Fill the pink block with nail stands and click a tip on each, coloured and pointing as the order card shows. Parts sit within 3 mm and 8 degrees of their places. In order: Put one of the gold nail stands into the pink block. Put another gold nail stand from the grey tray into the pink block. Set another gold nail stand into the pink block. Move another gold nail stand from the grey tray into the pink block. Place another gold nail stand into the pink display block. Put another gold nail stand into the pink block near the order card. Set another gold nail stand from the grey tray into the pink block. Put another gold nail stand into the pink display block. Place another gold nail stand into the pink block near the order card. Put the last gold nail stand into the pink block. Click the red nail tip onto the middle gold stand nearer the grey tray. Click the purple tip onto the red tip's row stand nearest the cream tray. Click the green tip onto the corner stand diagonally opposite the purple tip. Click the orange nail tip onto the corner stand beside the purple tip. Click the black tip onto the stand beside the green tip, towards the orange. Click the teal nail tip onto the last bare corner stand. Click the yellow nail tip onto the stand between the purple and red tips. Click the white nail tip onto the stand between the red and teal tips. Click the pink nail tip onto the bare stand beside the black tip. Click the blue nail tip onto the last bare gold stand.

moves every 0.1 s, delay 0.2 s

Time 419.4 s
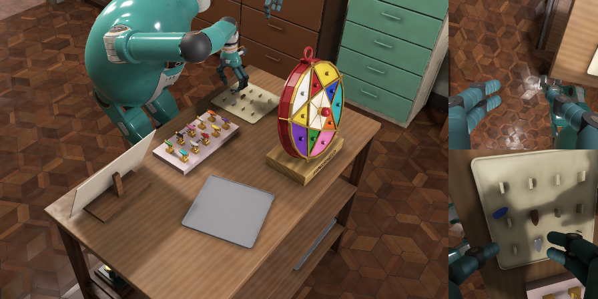C543 R514757619513599489578483439060t500461637i512538639m488538638e484678558 L552718695500600500452500412060t500539645i512462646m488462646e520678759

R502506503501493499500
R501502500
hold
hold
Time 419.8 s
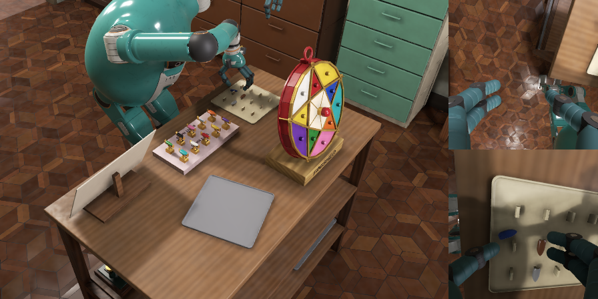C543 R517761623516598491587482454060t500461637i512538639m488538638e486681560 L552718694500600500452500412060t500539645i512462646m488462646e520678759

R500506501
R501511501
R501511501
R501507500
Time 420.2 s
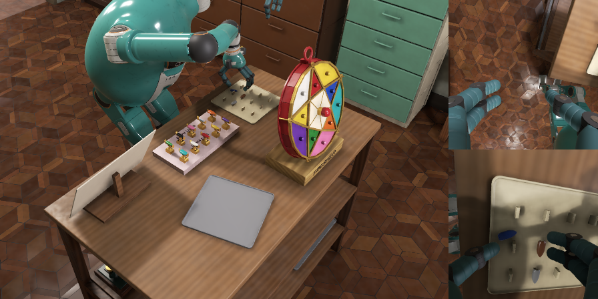C543 R517763623516598492587482453060t500461637i512538639m488538638e486682560 L552718694500600500452500412060t500539645i512462646m488462646e520678759

R504503498500502500500
R507501497500503500500
R509500496500505500500
R510500496500506500500
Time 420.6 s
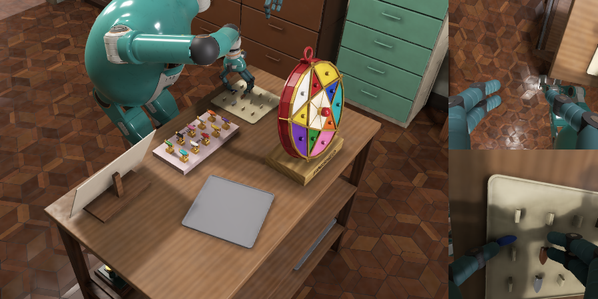C543 R519765622516598491585482451060t500461637i512538639m488538638e487684560 L552718694500600500452500412060t500539645i512462646m488462646e520678759

R511500496500507500500
R511500496500507500500
R509500496500507500500
R508500496499507500500
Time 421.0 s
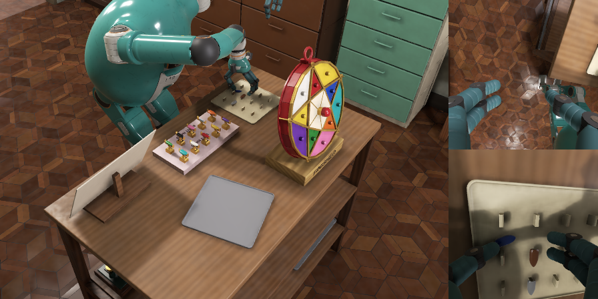C543 R523765621515598490580482443060t500461637i512538639m488538638e487684561 L552718694500600500452500412060t500539645i512462646m488462646e520678759

hold
hold
R499498500t500500501
R498496500
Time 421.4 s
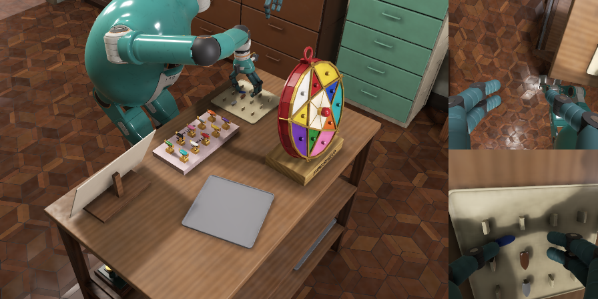C543 R525765619514598488576482438060t500461637i512538639m488538638e488685561 L552718694500600500452500412060t500539645i512462646m488462646e520678759

R499491500
R500488500
R500491500
hold
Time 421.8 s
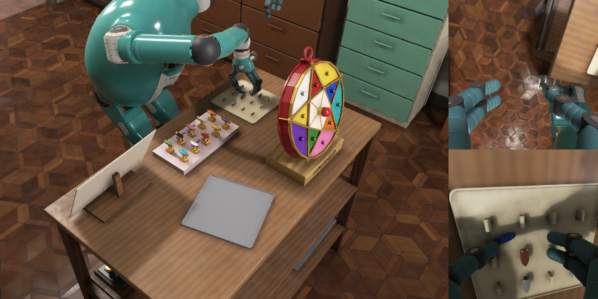C543 R525762619514598488576481438060t500461638i512538639m488538638e487683561 L552718694500600500452500412060t500539645i512462646m488462646e520678759

hold
hold
R497500501500507500500
R494500501500515500500
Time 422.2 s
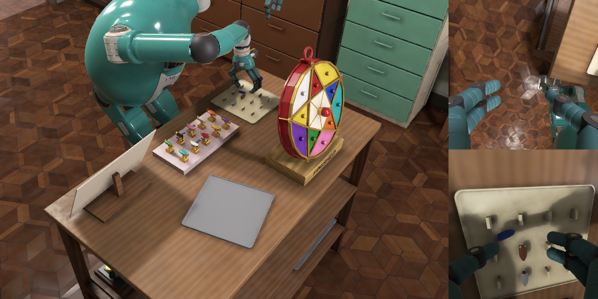C543 R525761619514598488576481437060t500461638i512538639m488538638e487682561 L552718694500600500452500412060t500539645i512462646m488462646e520678759

R494500500500523500500e501495505
R496501500500530500500e502494508
R497500500500535500500
R496500501500537500500
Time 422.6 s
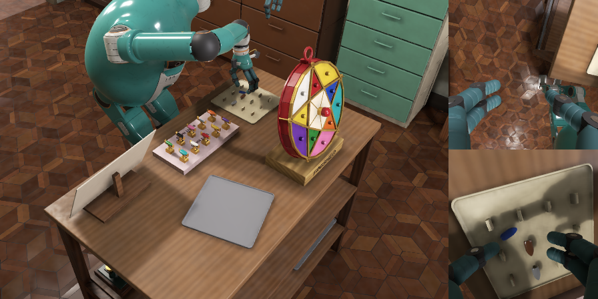C543 R522761620509598483546481413060t500461638i512538639m488538638e488681564 L552718694500600500452500412060t500539645i512462646m488462646e520678759

R495500500500538500500
R496500500500538500500
R496500500500538500500
R496500500500538500500
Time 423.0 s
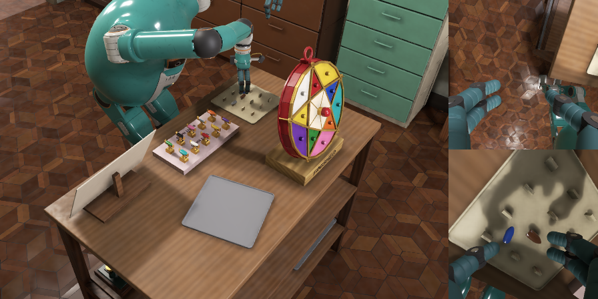C543 R521761620500598481498481402060t500461638i512538639m488538638e489681566 L552718694500600500452500412060t500539645i512462646m488462646e520678759

R496500500500536500500e499497500
R496500500500532500500e499498499
R496500499500524500500e499498499
R495500499500515500500
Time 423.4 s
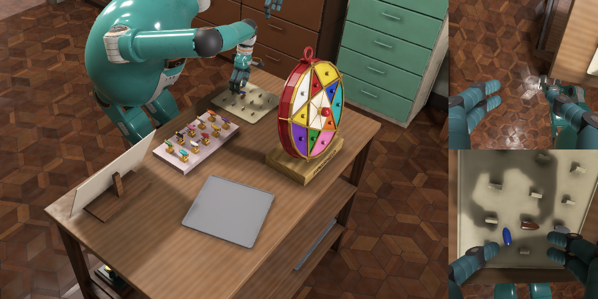C543 R518761620490598484444481419060t500461638i512538639m488538638e489680567 L552718694500600500452500412060t500539645i512462646m488462646e520678759

R497500500500507500500
hold
hold
hold
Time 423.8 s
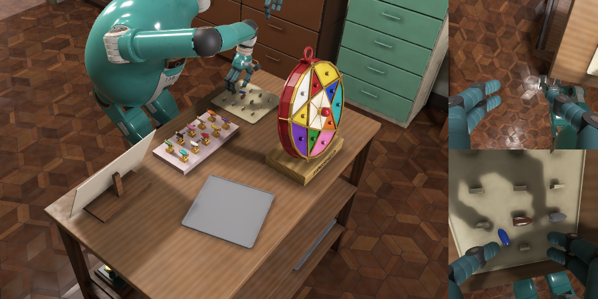C543 R517761620488598485437481425060t500461638i512538639m488538638e489680566 L552718694500600500452500412060t500539645i512462646m488462646e520679759

R498500500500501500500
R497501501500502500500
R498506501500502500500
R499512501
R500511500
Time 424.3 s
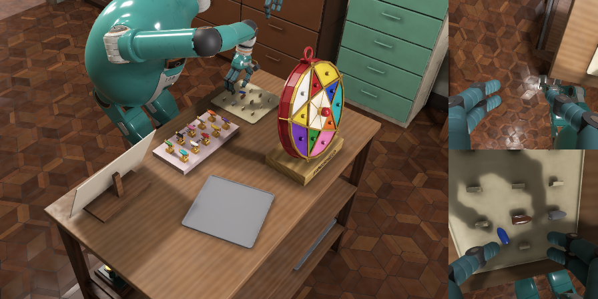C543 R516762620488598486435481426060t500461638i512538639m488538638e489680566 L552718694500600500452500412060t500539645i512462646m488462646e520679759

R500506499
R499503496500502500500
R498501493500504500500
R496500491500504500500
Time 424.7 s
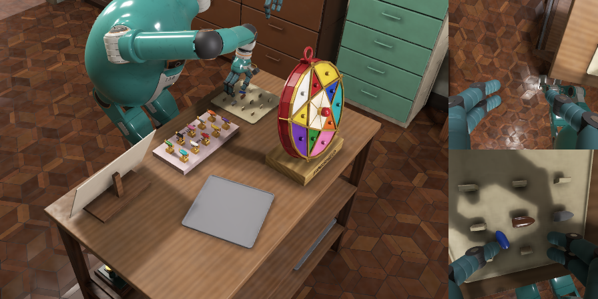C543 R516765619488598486434481427060t500461638i512538639m488538638e489682566 L552718695500600500452500412060t500539645i512462646m488462646e520679759

R495500490500503500500
R494500490
R493500490
R493500491500499500500
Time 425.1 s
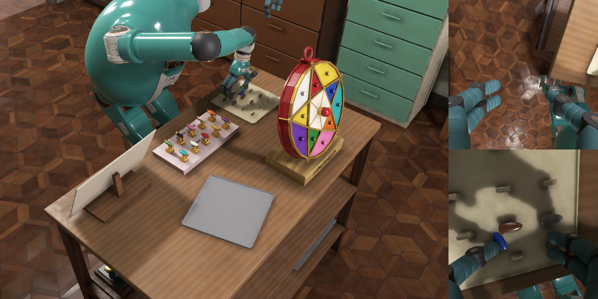C543 R514765615487598486431481430060t500461638i512538639m488538638e487682562 L552718694500600500452500412060t500539645i512462646m488462646e520679759

R493500492500497500500
R493500492500496500500
R493500493500496500500
hold
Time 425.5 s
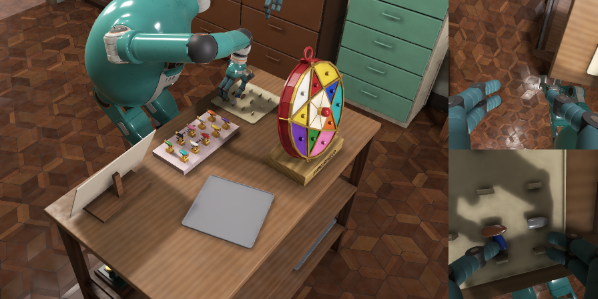C543 R510765611488598486434481427060t500461638i512538639m488538638e485681558 L552718694500600500452500412060t500539645i512462646m488462646e520679759

hold
R501498501
R502496501
R502491501
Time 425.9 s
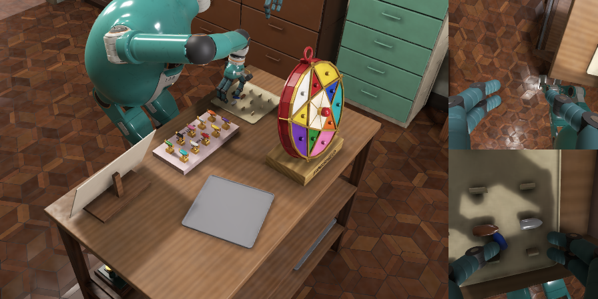C543 R510765611488598486435481426060t500461638i512538639m488538638e484681557 L552718694500600500452500412060t500539645i512462646m488462646e520679759

R500488501
R500491500
hold
hold
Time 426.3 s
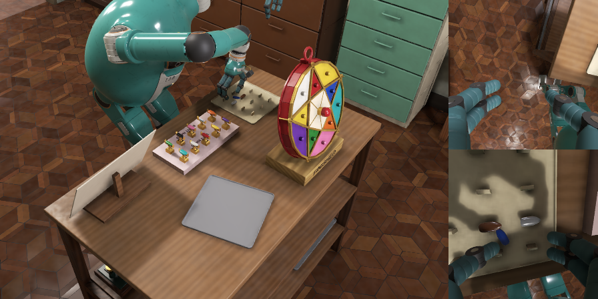C543 R510761611488598486435481426060t500461638i512538639m488538638e484679557 L552718694500600500452500412060t500539645i512462646m488462646e520679759

hold
R502500499500495500500
R503500498500490500500
R504500498500486500500e500498501
R504500498500484500500e500498501
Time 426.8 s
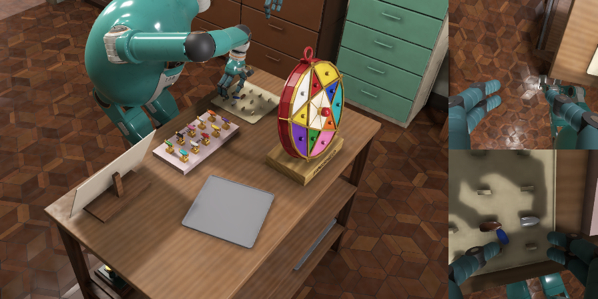C543 R511761610489598485439481423060t500461638i512538639m488538638e484679557 L552718694500600500452500412060t500539645i512462646m488462646e520679759

R504500498500486500500
R504501498500490500500
R503500498500495500500
hold
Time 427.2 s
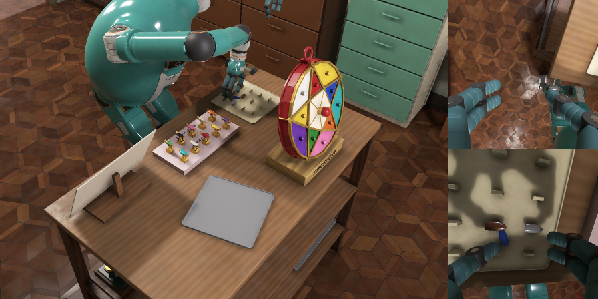C543 R513761609492598483458481411060t500461638i512538639m488538638e484679557 L552718694500600500452500412060t500539645i512462646m488462646e520678759

R500500500
hold
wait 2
R500506500500498500500
R500511500500497500500
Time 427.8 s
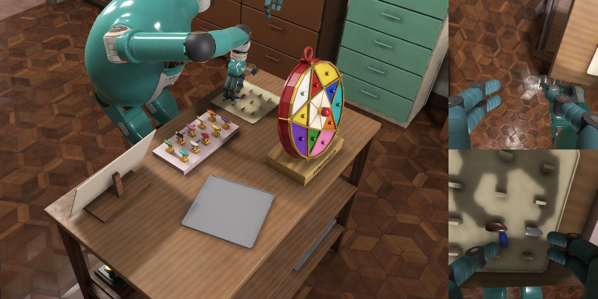C543 R513761609492598483459481411060t500461638i512538639m488538638e484679557 L552718694500600500452500412060t500539645i512462646m488462646e520678759

R500511500500498500500
R500507499500500500500
R498503498500505500500
R495500497500510500500
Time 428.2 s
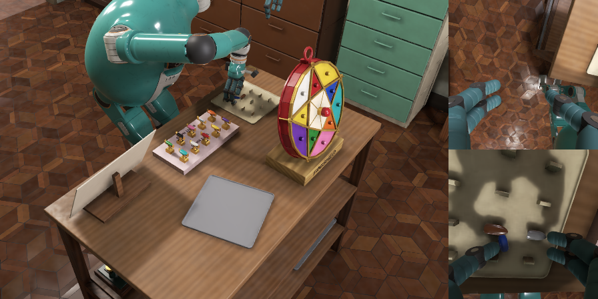C543 R513765609493598483461481410060t500461638i512538639m488538638e485681557 L552718694500600500452500412060t500539645i512462646m488462646e520678759

R493500496500515500500
R492500497500519500500
R490500497500521500500
R489500496500521500500e494496492
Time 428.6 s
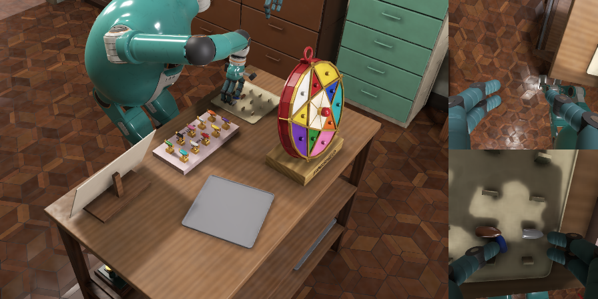C543 R510765608489598485443481420060t500461638i512538639m488538638e483681555 L552718694500600500452500412060t500539645i512462646m488462646e520678759

R489500495500517500500e493495491
R489500493500510500500e493495492
R491500491500502500500
R493500489500494500500
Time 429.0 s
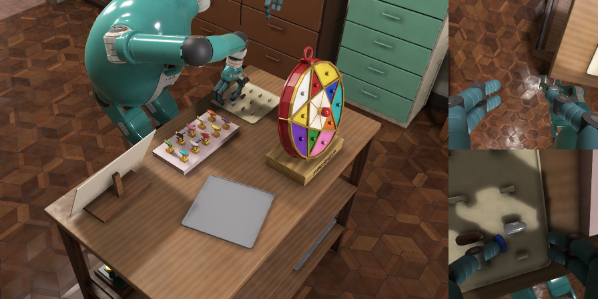C543 R506765606486598488425482436060t500461638i512538639m488538638e480679552 L552718694500600500452500412060t500539645i512462646m488462646e520678759

R496500488500487500500
R498500488500483501500
R500500490500482501500
R501500491500483500500
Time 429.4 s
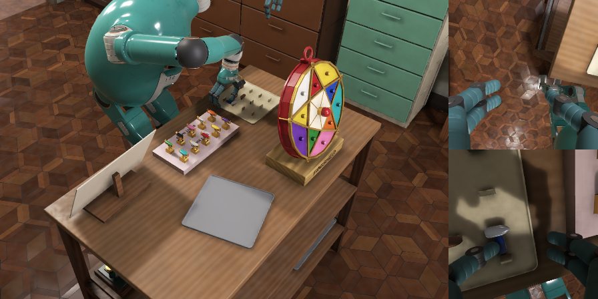C543 R503765601488598486433482428060t500461638i512538639m488538638e477679548 L552718694500600500452500412060t500539645i512462646m488462646e520678759

R501500494500490500500t500500499
hold
R501498502
R501496503
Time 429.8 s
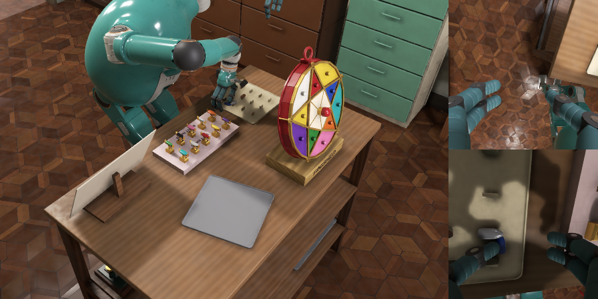C543 R504765598490598484449482416060t500461638i512538639m488538638e476679546 L552718694500600500452500412060t500539645i512462646m488462646e520678759

R500491502
R500488501
R500491500
hold
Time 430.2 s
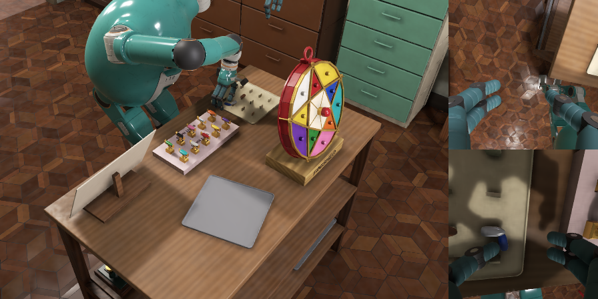C543 R504762599490598484449482416060t500461637i512538639m488538638e476678547 L552718694500600500452500412060t500539645i512462646m488462646e520678759

hold
hold
R500501500501500499500t500505496i500492492m500491492
R501501501502501498500t500512493i500488492m500488492
R501502502502502498500i500489494m500489494
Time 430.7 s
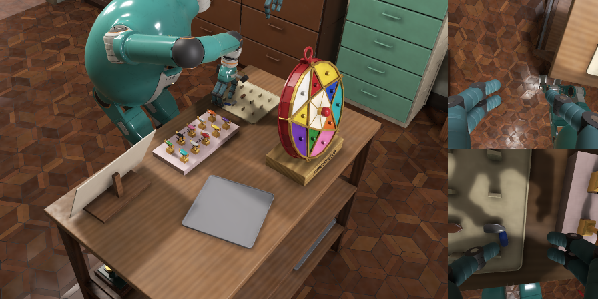C543 R504761599490598485449482416059t500461637i512538639m488538638e475677546 L552718694500600500452500412060t500539645i512462646m488462646e520678759

R502503503503502498500t500507496i500491498m500491498
R503503504504502498500i500494499
R503503505504503498500t500502499i500494499m500495499
R503504506504503497500t500503500i500494500m500495500
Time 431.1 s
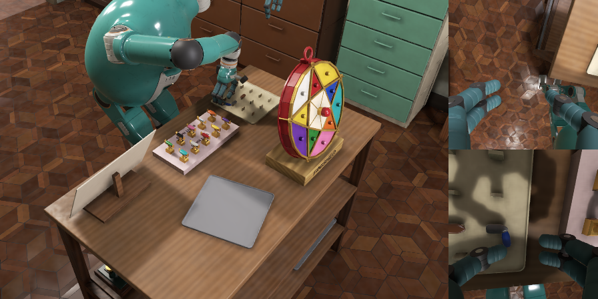C543 R504762600493599489446487417034t500473630i512524631m488524631e475678545 L552718694500600500452500412060t500539645i512462646m488462646e520678759

R503505506504503497500t500506500i500498500m500499500
R503505505504503498500t500508498i500497498m500497498
R502504504503502498500t500502500i500498500m500498500
R502503503503502497500t500501500i500499500m500499500e498500498
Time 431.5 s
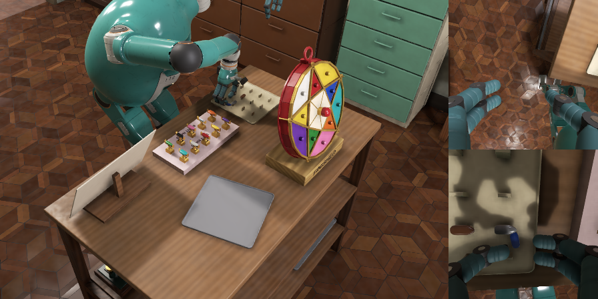C543 R506764603497600496441494419023t500479629i512519630m488519630e474680543 L552718694500600500452500412060t500539645i512462646m488462646e520678759

R501502503503502498500t500507497i500492497m500493498
R501501502502502499500t500502500i500500501m500499500
R501501501501501499500t500505498i500496498m500495498
R501500500501500499500t500498502i500503501m500503501
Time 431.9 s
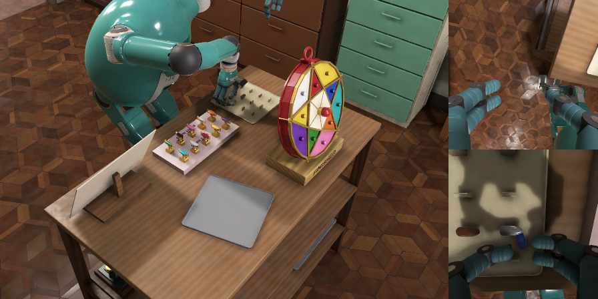C543 R507765604499600499439499421015t500483627i512514629m488516629e474681543 L552718694500600500452500412060t500539645i512462646m488462646e520678759

R500500500i500503501
Rm500503502
hold
R500501500t500498501i500502501m500501501
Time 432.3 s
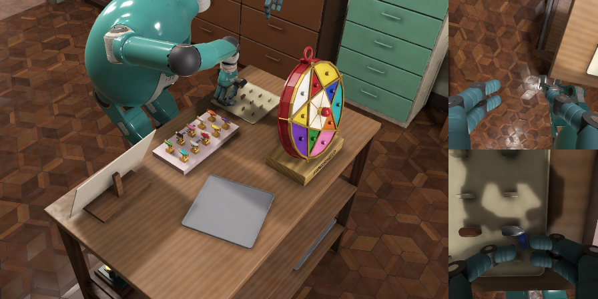C543 R507765604500600500439501421017t500482629i512517630m488517630e473681542 L552718694500600500452500412060t500539645i512462646m488462646e520678759

R500505500i500501500m500501500
R499510500t500499500
R499510500
R500508500
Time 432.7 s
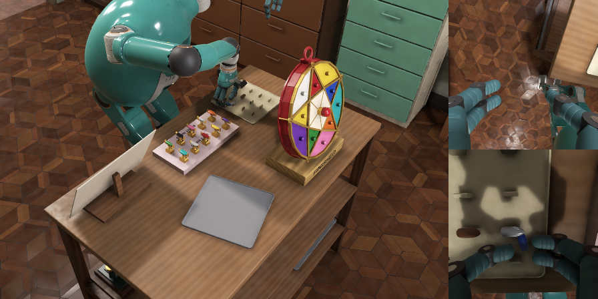C543 R507768604500600500439500421021t500480630i512518631m488518631e474682542 L552718694500600500452500412060t500539645i512462646m488462646e520678759

R501505500
R500503500
hold
hold
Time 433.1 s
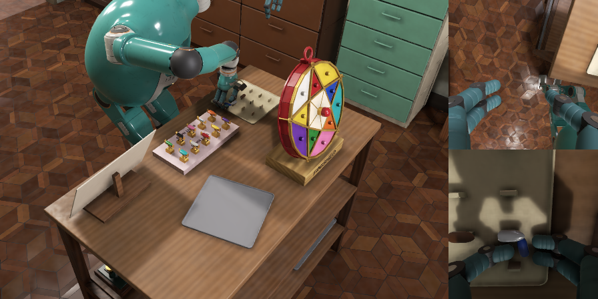C543 R507770604500600500439500421020t500480629i512518630m488518630e474684542 L552718694500600500452500412060t500539645i512462646m488462646e520678759

Rt500505500i500495500m500496500
hold
R500501500t500505500m500496500
Rt500503500i500495500m500496500
Rt500503500m500496500
Rt500503500i500495500m500496501
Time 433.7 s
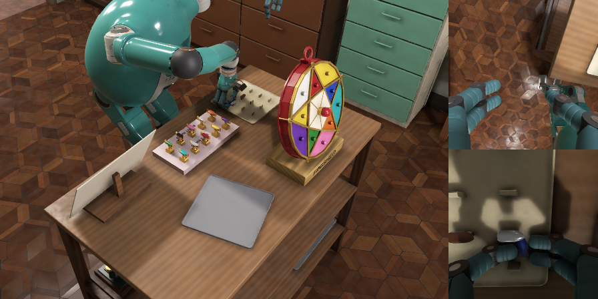C543 R507770604500600500439500421011t500486629i512513630m488514630e474684542 L552718694500600500452500412060t500539645i512462646m488462646e520678759

Rt500504500i500495500m500496500
R500501500t500500499i500499500m500500499
R500502500t500502497i500498498m500499498
hold
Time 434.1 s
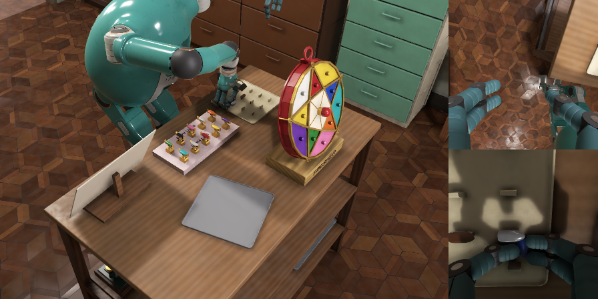C543 R507770604500600500439500421007t500487630i512510631m488511631e474684542 L552718694500600500452500412060t500539645i512462646m488462646e520678759

R500501500t500504499i500497499m500498500
hold
Rt500503499
Rm500497499
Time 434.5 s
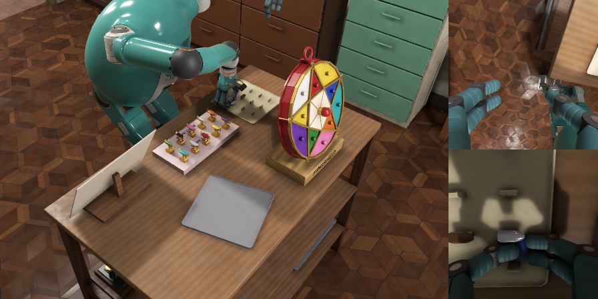C543 R507770604500600500439500421007t500487629i512511630m488511630e474684542 L552718694500600500452500412060t500539645i512462646m488462646e520678759

hold
R500499500
R500497500
R500493499
R499489499
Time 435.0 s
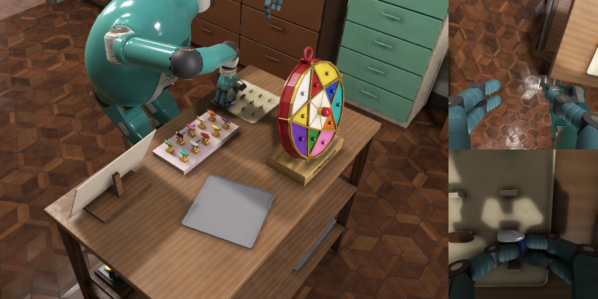C543 R507769604500600500439500421007t500487630i512510631m488511631e474684542 L552718694500600500452500412060t500539645i512462646m488462646e520678759

R497483495
R493474488
R486469476500501500500
R478469463
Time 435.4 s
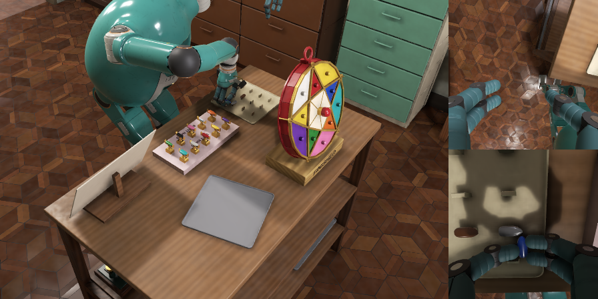C543 R505762602500600500439501421007t500487630i512510631m488511631e470679539 L552718695500600500452500412060t500539645i512462646m488462646e520678759

R472475453e446487468
R470483448e439492469
R470491448499501501500e439498473
R472498453
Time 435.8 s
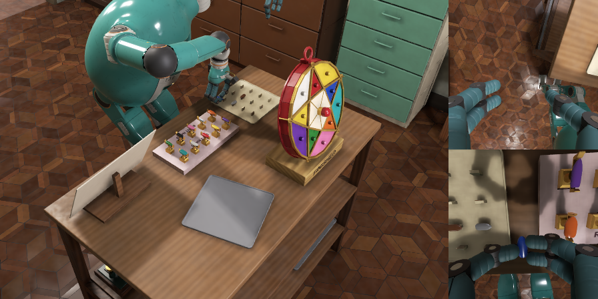C543 R494750583501600501438501421007t500487630i512510631m488511631e447674526 L552718694500600500452500412060t500539645i512462646m488462646e520679759

R479505464
R487510477
R494509488
R498505495
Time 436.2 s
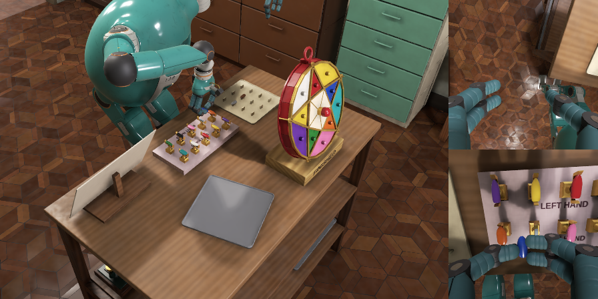C543 R484752567500600500438500422007t500487630i512510631m488511631e428677520 L552718694500600500452500412060t500539645i512462646m488462646e520679759

hold
R500500500
hold
R500501501500501500500
R500505501500502500500
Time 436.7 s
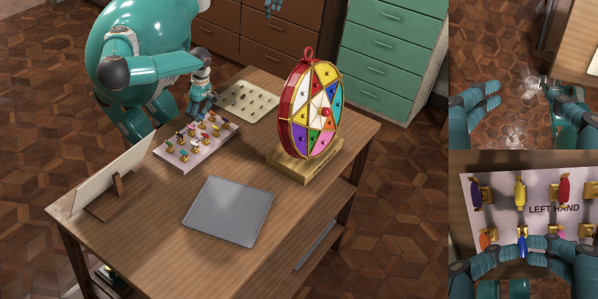C543 R483753566500600500437500422007t500487630i512510631m488511631e427677519 L552718694500600500452500412060t500539645i512462646m488462646e520679759

R499507500
R499507500
R500506500
R501505500
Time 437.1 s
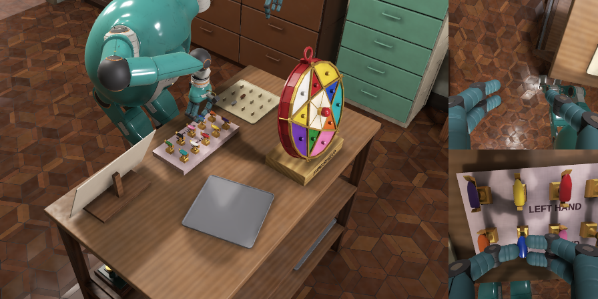C543 R483755566500600500436500423007t500487630i512510631m488511631e427678519 L552718694500600500452500412060t500539645i512462646m488462646e520679759

R500503500
R500502500
hold
R500501500
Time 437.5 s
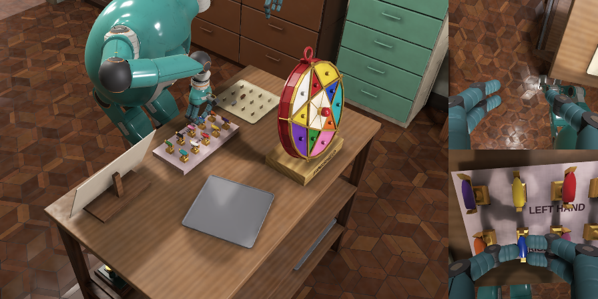C543 R483757566500600500436500423007t500487630i512510631m488511631e428679519 L552718694500600500452500412060t500539645i512462646m488462646e520678759

hold
hold
R500500500t500502499i500499499m500498499
Rt500501500i500499500m500499500
R500499500t500499500i500501500m500501500
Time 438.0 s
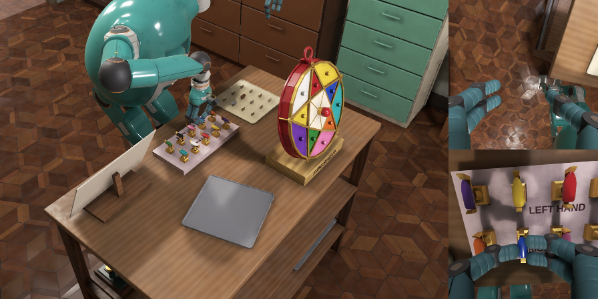C543 R483757566500600500436500423007t500487630i512510631m488511631e428679519 L552718694500600500452500412060t500539645i512462646m488462646e520679759

R500498500t500497500i500503500m500503500
R500496500t500495500i500505500m500505500
R500494500t500497500i500505500
R500495500i500504500
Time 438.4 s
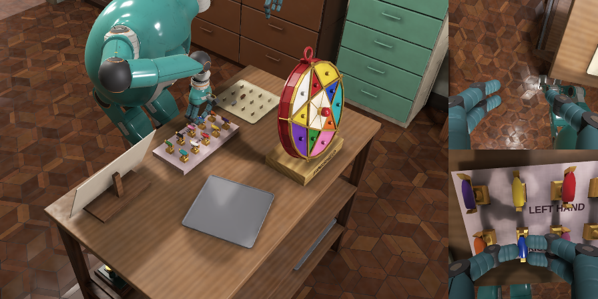C543 R483756566500600500436500423010t500485630i512512631m488513631e428679519 L552718694500600500452500412060t500539645i512462646m488462646e520679759

hold
hold
hold
R500499499t500506500i500495500m500495500
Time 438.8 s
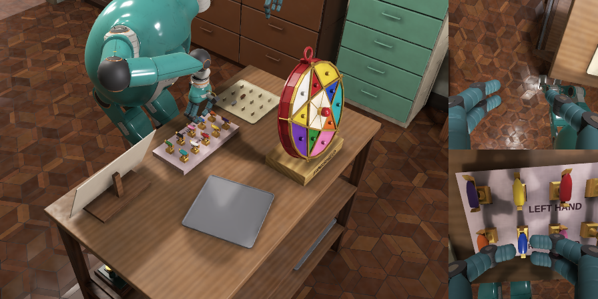C543 R483755566500600500436500423016t500483630i512516631m488516631e427678519 L552718694500600500452500412060t500539645i512462646m488462646e520679759

R501498499
R501498499t500506500i500495500m500495500
Rt500504500i500495500m500495500
R500501500t500503500i500495500m500495500
R500503500t500503500i500495500m500495500
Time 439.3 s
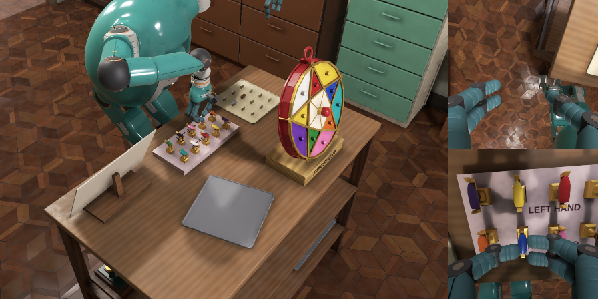C543 R483754565500600500436500423005t500489630i512511631m488511631e427678519 L552718694500600500452500412060t500539645i512462646m488462646e520679759

R500505500t500504500i500495500m500495500
R500506500t500500499i500499499m500499499
R500507500t500502498i500498499m500498499
R500509500t500504498i500496498m500496498
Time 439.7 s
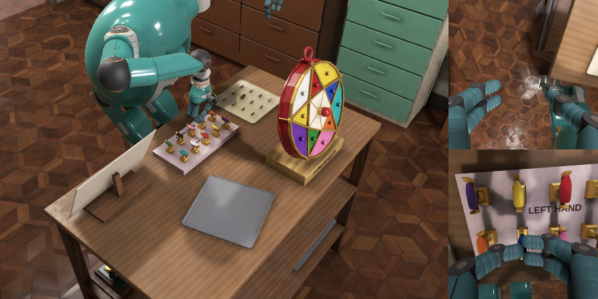C543 R484756565500600500436500423000t500493629i512505631m488505631e427679519 L552718694500600500452500412060t500539645i512462646m488462646e520678759

R500511500t500504498
R499512500
R499512500
hold
